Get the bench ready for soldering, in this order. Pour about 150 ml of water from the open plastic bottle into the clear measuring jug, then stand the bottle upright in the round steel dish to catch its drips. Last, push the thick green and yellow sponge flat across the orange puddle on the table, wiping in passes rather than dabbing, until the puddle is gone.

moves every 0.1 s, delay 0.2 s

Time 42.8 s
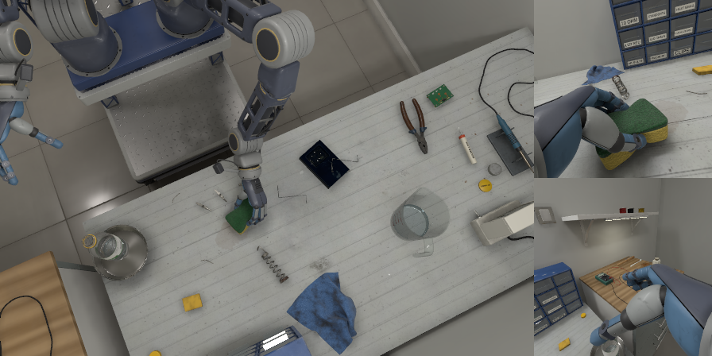C575 R397691312556557440433488426081t513490603i518589604m503590605r489590602e381628430 L490794306464577447432517572042t513489605i517435606m503434605r490434602e512693379

L479481473t500493499
L472490463500502500500t500490499i500504500r500501499
L466496459501502500500t500486498i500506499m500504499r500502499
L463499459501502500500t500486498
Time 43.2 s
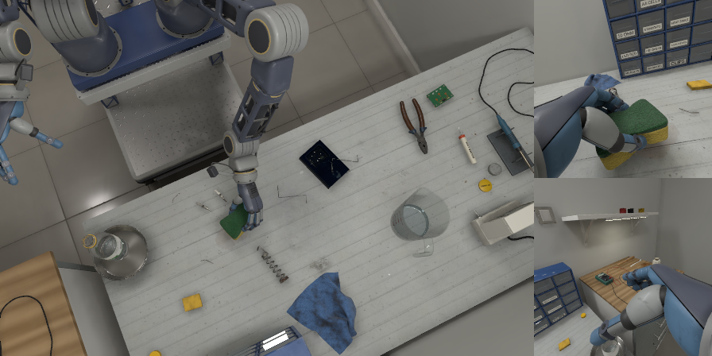C575 R397691312556557440433488426081t513490603i518589604m503590605r489590602e381628430 L485786298463576447433518572043t513490605i517435606m503434606r490432603e508686378

L461499461t500489499i500504499r500501500e470511474
L460499463500501500500t500493499m500503499e469511476
L460499463500502500500t500495500i500502500m500502500
L460499462499502499500i500501500
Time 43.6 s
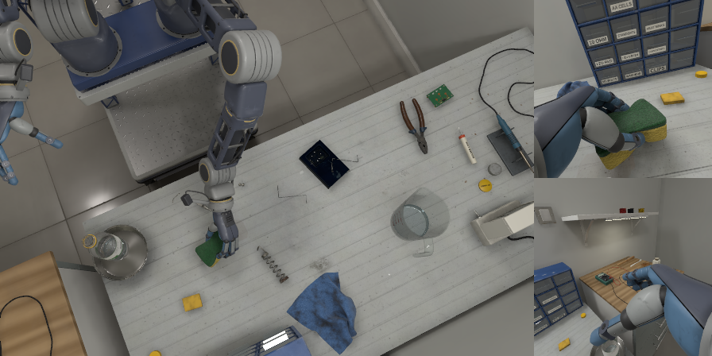C575 R397691312556557440433488426081t513490603i518589604m503590605r489590602e381628430 L469785280461577449435517574038t513486605i517436605m503435605r489432602e495689367

L461498462t500495500r500501500
L461499462499501500500t500495500
L461499463500502500500
L461500465t500494499i500502500
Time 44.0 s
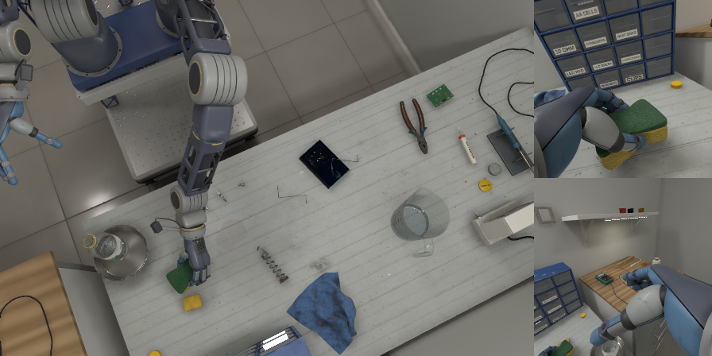C575 R397691312556557440433488426081t513490603i518589604m503590605r489590602e381628429 L451785263460577449437517576042t513489605i518435605m503434606r489432603e479694357

L463497470500502500500
L468495478t500490499i500504500
L480496488499501500500t500486498i500506499m500505499
L491497496m500504499
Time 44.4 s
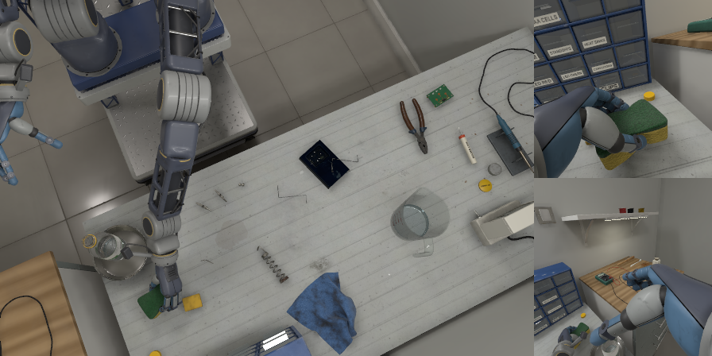C575 R397691312556557440433488426081t513490603i518589604m503590605r489590602e381628430 L434785248458577451440517578043t513490605i518434606m503434606r489432603e461701350

Lt500490499i500504499
Lt500493500i500502500
Lt500495500m500502500
Lt500495500i500501500
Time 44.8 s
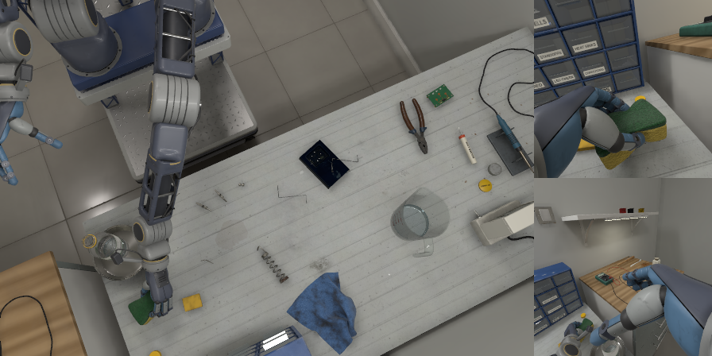C575 R397691312556557440433488426081t513490603i518589604m503590605r489590602e381628430 L430785246458576451440517578038t513486605i518436605m503435605r489432603e456703350

hold
L502500501t500495499
hold
Li500502500r500501500
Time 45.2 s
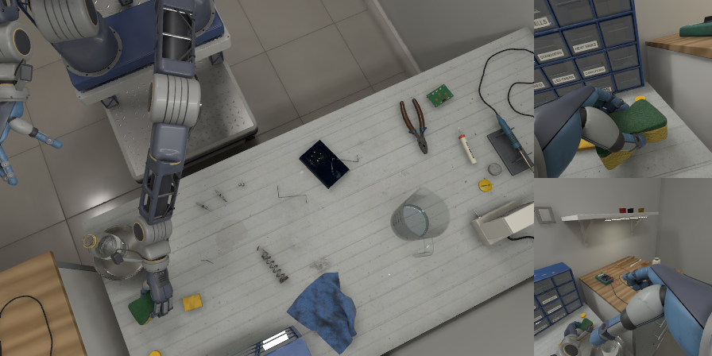C575 R397691312556557440433488426081t513490603i518589604m503590605r489590602e381628429 L430785246458576451440518578042t513488605i518435605m503434606r489432603e456703350

hold
hold
L500504501t500492499i500503499
L500511502t500491499i500504499
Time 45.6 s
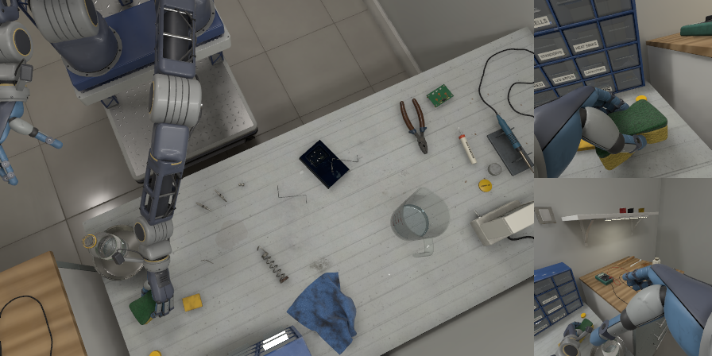C575 R397691312556557440433488426081t513490603i518589604m503590605r489590602e381628429 L431785246458576451440517578043t513490605i518434606m503434606r489432603e456704350

L500517501
L500519500
L499516501i500503500
L499509501
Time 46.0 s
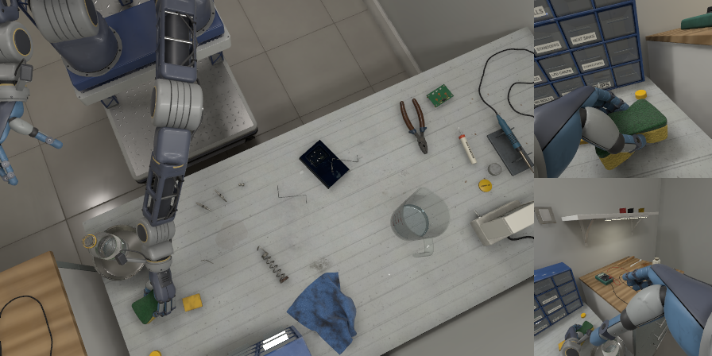C575 R397691312556557440433488426081t513490603i518589604m503590605r489590602e381628429 L431791246458576451440517578042t513489604i518435605m503434606r489432603e456708349

Lt500493500i500502500
L500500501t500494500
hold
hold
